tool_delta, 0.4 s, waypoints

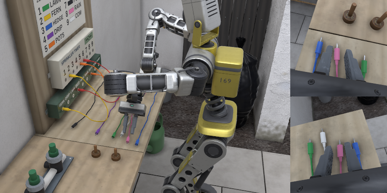R 46 862 1589, 17 71 68, 97 0 -23, 25. L -71 861 1108, -17 71 -69, -97 0 24, 25. Base. Camera 909, 0 53 85, 100 0 0

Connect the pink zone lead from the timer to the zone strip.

R499499502498500502500 L498500502502500498500 B500500500
